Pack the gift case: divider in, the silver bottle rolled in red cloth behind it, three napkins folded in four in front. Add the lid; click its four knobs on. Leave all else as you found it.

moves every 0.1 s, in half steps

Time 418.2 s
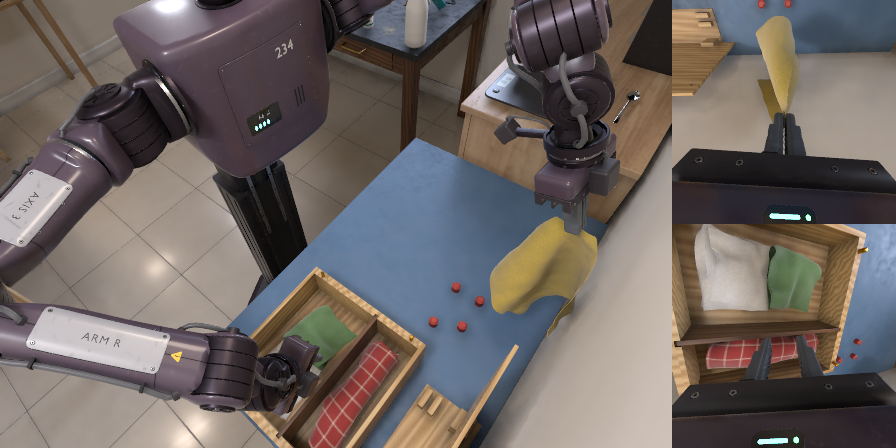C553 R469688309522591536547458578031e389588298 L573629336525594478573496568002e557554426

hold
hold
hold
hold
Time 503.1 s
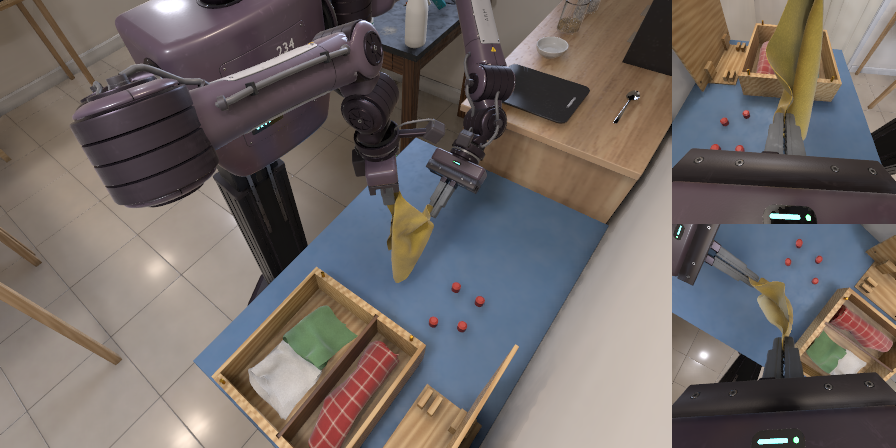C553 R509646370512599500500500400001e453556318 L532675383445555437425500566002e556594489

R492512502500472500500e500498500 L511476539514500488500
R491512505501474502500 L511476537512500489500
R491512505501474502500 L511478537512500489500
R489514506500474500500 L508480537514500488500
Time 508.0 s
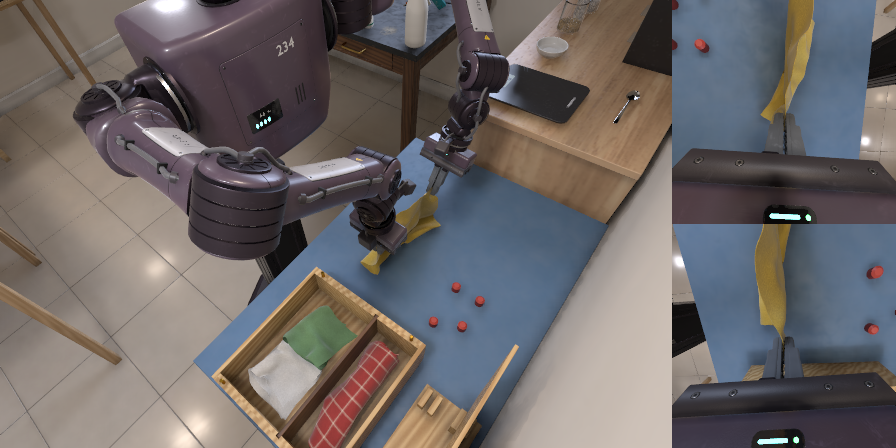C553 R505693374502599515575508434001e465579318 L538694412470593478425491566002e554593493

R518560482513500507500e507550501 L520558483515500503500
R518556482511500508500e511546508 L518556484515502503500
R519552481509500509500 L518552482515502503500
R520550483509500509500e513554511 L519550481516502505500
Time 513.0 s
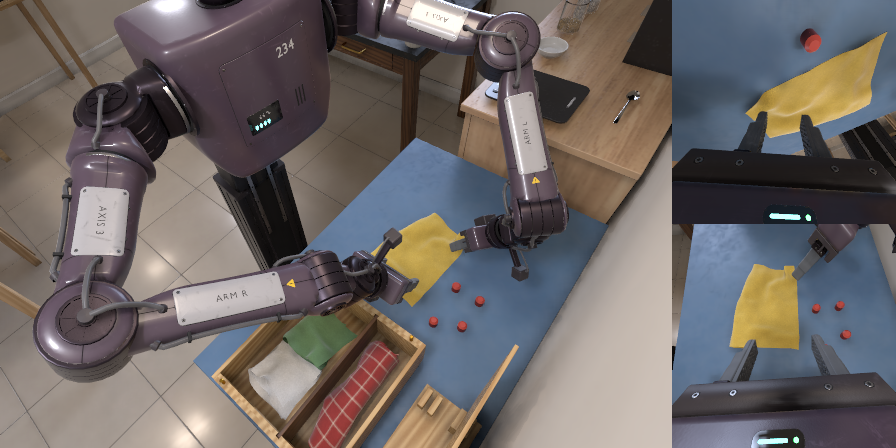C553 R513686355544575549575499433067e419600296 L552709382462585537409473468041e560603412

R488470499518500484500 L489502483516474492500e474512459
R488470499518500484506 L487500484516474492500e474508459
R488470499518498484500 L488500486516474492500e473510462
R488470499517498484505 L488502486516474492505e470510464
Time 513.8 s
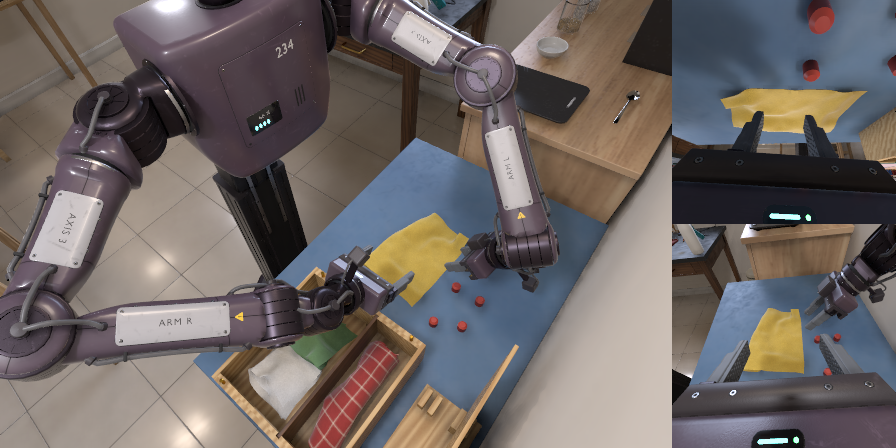C553 R508673354558548566575500434087e400603297 L548711374455580541429496430050e550606398

R494484501509500491500 L493500495509486495500e478510480
R496490502506500495500 L495500498504492498503e487506484
R499496503 L499498503
R501498502500500500503
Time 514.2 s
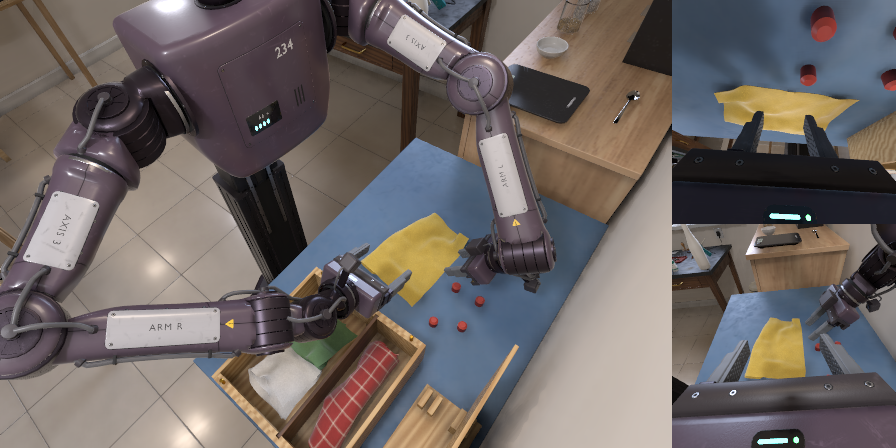C553 R507671353560541568575500434087e398603297 L547711373454579541434500425050e548607396

L498498505500500500500
hold
L497498504
hold
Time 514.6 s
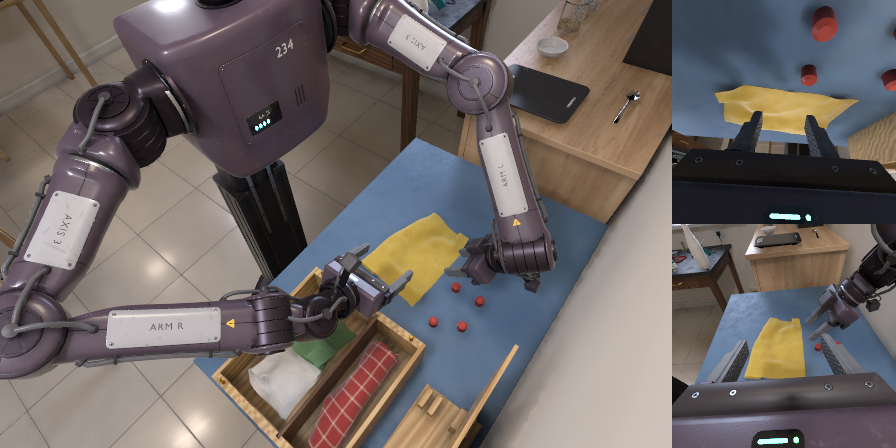C553 R508671353560542568575500434090e398603297 L547711373454579541434500425053e548607396

hold
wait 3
R503500505 L497498508
L498498510
hold
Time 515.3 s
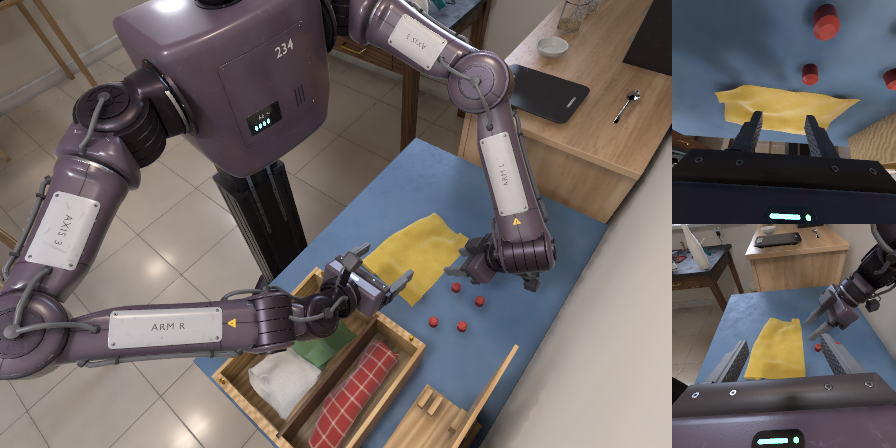C553 R508671353560542568575500434090e398604297 L547711373454579541434500425053e548607397

R499498503
L497498504
hold
L491506509
L484514513
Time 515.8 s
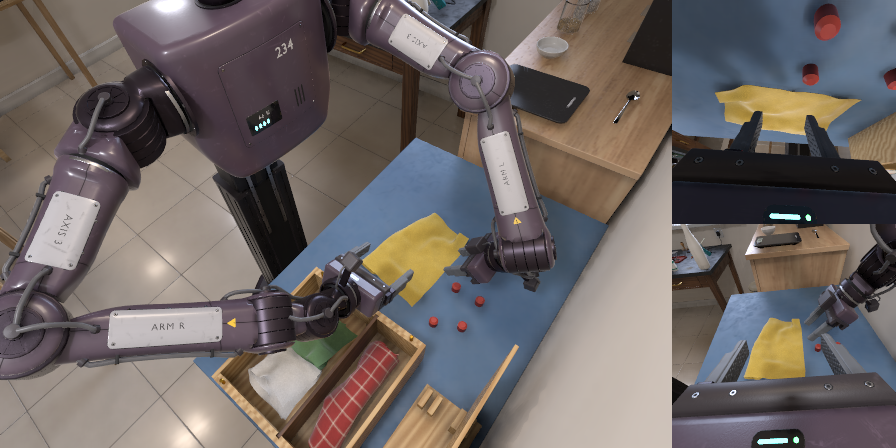C553 R508671353560542568575500434090e398604297 L547711374454579541434500425053e549607397

L474526520
L467536527
L469540527
L476536519
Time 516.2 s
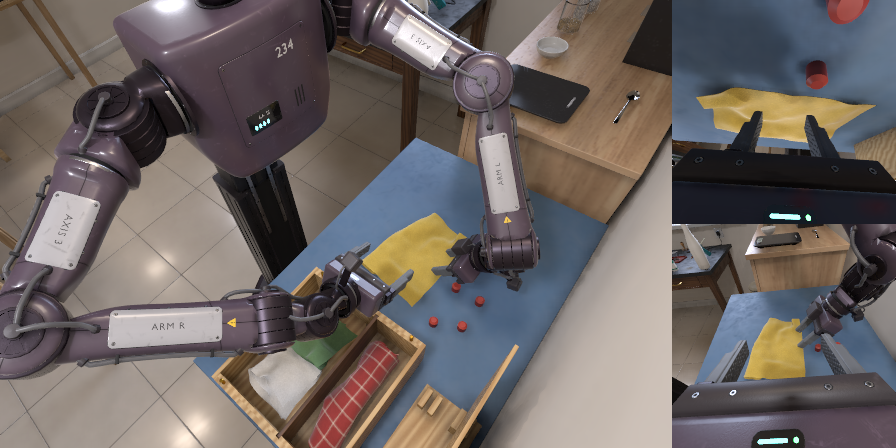C553 R508671354560542568575500434090e398604297 L541718378454579541434500425053e550611401

L484526513
L491516509
hold
hold
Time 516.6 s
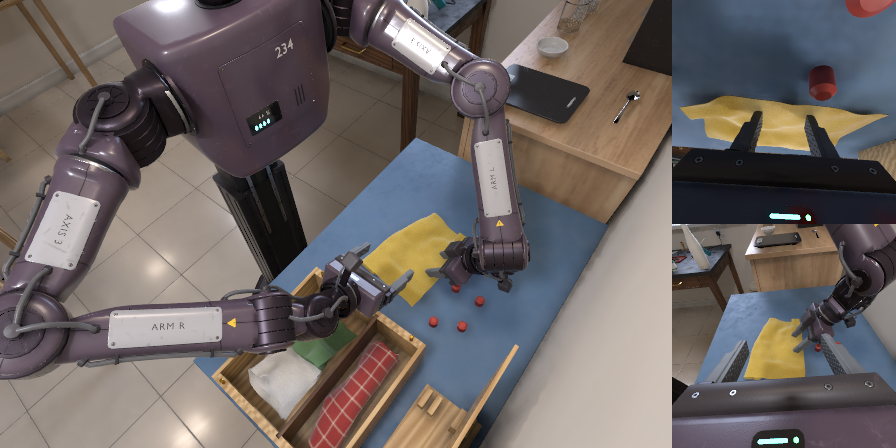C553 R508671353560542568575500434090e398604297 L539723380454579541434500425053e550614402

hold
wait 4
L498498501
hold
hold
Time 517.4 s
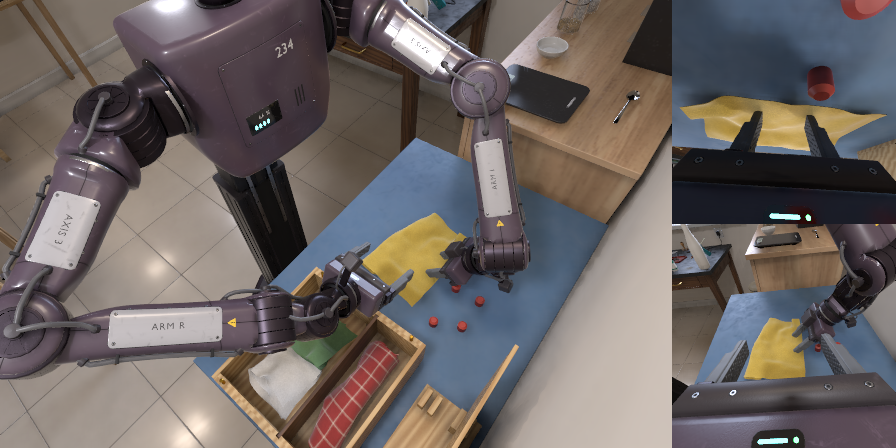C553 R508671353560542568575500434090e398604297 L539723379454579541434500425053e550614401

hold
L500500504
L500502504
L497504504
L497504504
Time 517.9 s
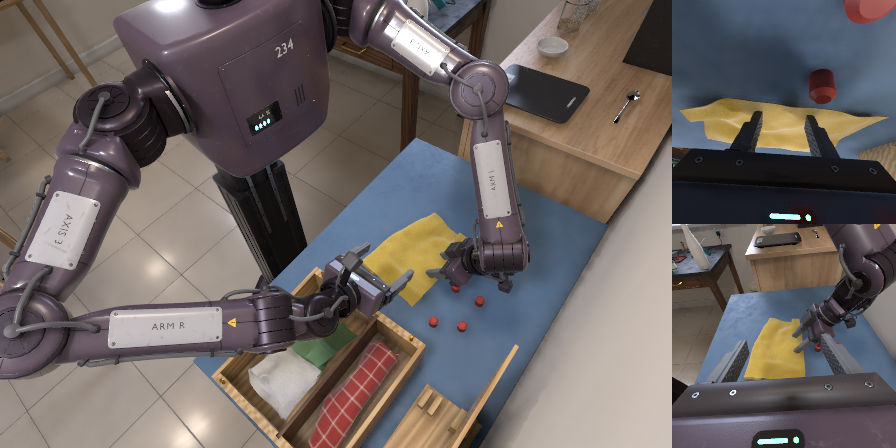C553 R508671354560542568575500434090e398604297 L539724380454579541434500425053e549614401

L499504503500500500497
L497504504500500500509
hold
hold
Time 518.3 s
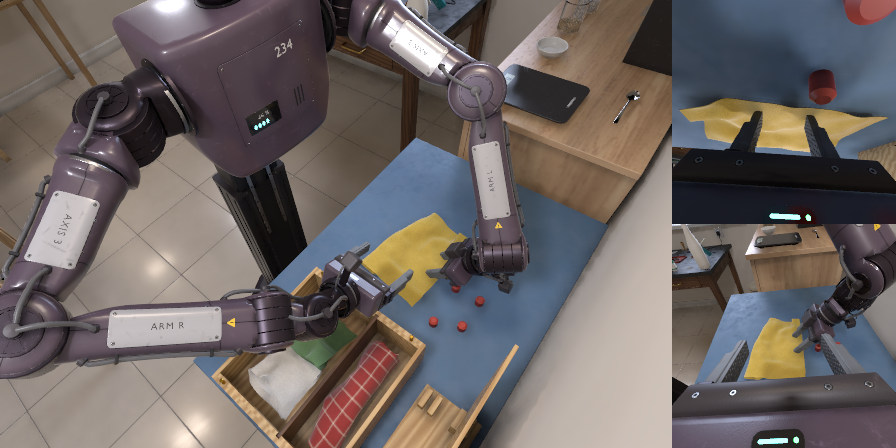C553 R508671354560542568575500434090e398604297 L539724379454579541434500425051e549614401

L497504504499500498492
hold
hold
hold
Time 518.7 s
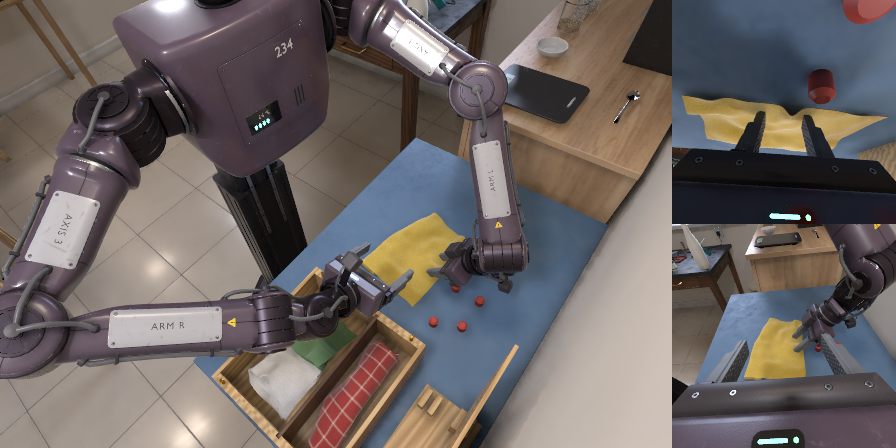C553 R508671354560542568575500434090e398604297 L539724379454579541434500425045e549614401

hold
hold
L500502504500500500495
hold
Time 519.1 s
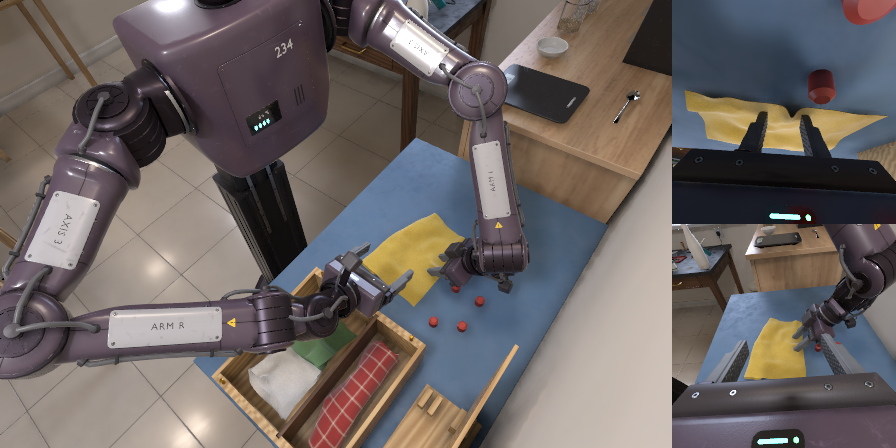C553 R508671353560542568575500434090e398604297 L539724379454579541434500425040e549614401

L498504505
hold
L500504504500500500494
hold
L497504504
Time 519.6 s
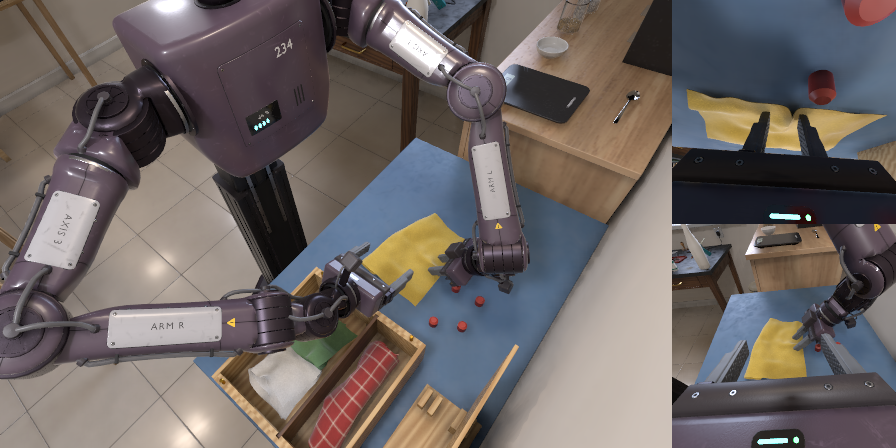C553 R508671354560542568575500434090e398604297 L539724379454579541434500425034e549615401

hold
L497504504499500498494
hold
hold
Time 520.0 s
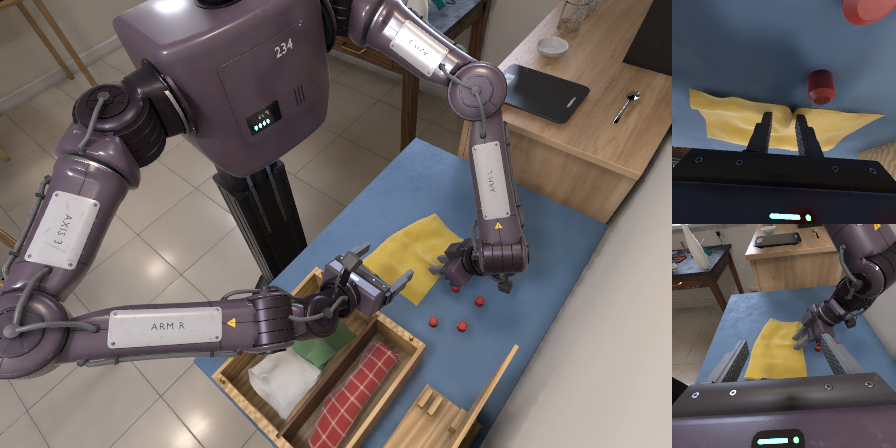C553 R508671353560542568575500434090e398604297 L539724379454579541434500425029e549614401

hold
L498504505500500500495
hold
hold
hold
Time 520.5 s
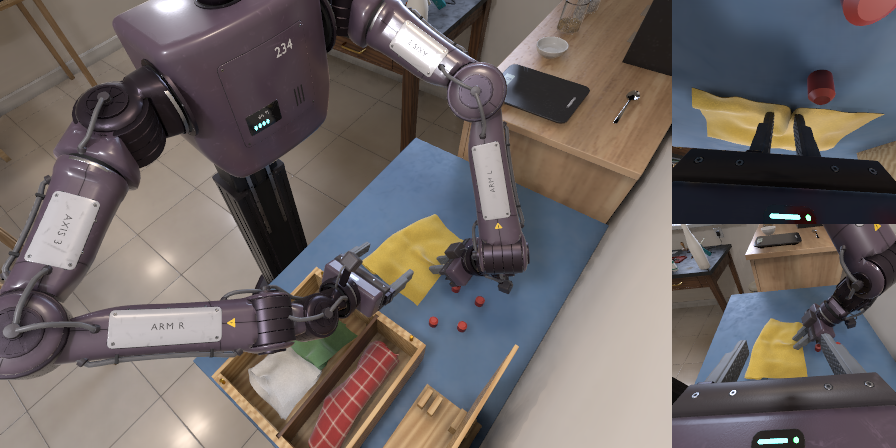C553 R508671353560542568575500434090e398604297 L539724379454579541434500425024e549615401

L498504505499500498494
hold
hold
hold
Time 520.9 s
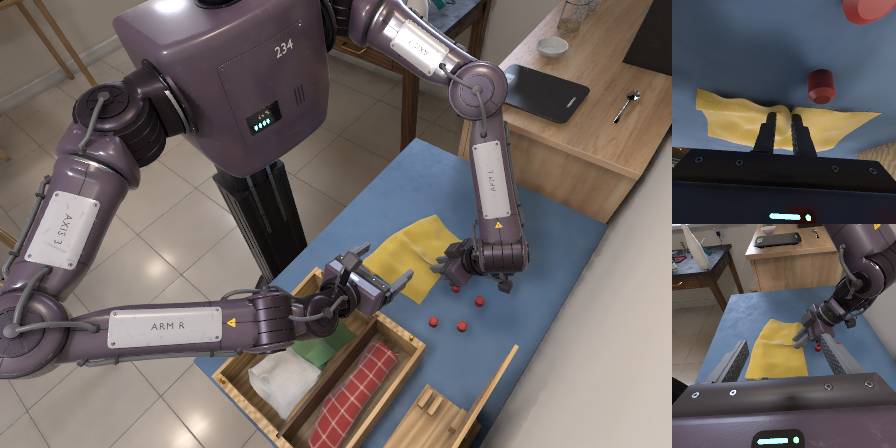C553 R508671354560542568575500434090e398604297 L539724379454579541434500425018e549614401

L500504504500502500494
hold
hold
hold
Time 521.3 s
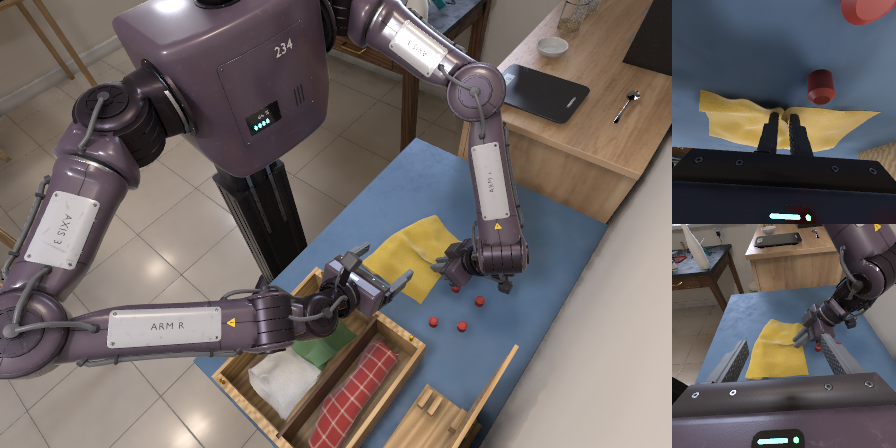C553 R508671353560542568575500434090e398604297 L539724379454579541433500425013e549615400

L498506505499500498494
L498506505499500498494
L497504504
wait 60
L499498503
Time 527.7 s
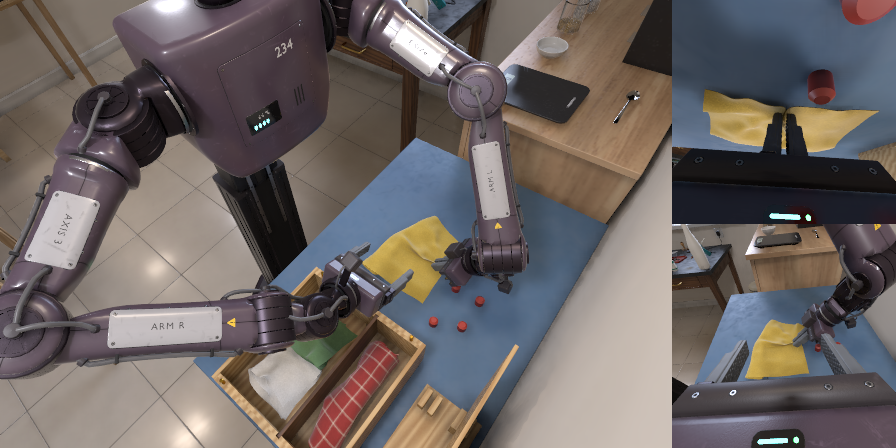C553 R508671354560542568575500434090e398604297 L539724379455579541434501425005e549614401

hold
L499500503500500500495
hold
hold
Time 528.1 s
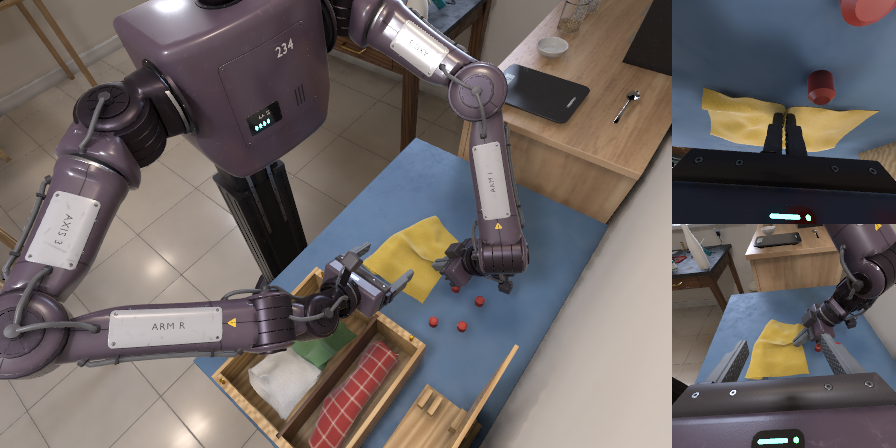C553 R508671353560542568575500434090e398604297 L539724379455579541433501425004e549614401

L499498503
hold
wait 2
L497498504500500500508
hold
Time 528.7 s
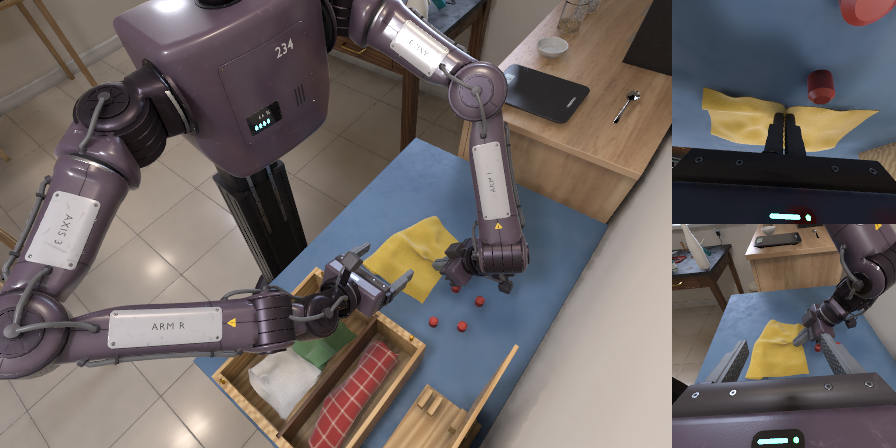C553 R508671353560542568575500434090e398604297 L539724379455579541433501425002e549614401

hold
hold
L499498503500500500495
L499498503500500500495
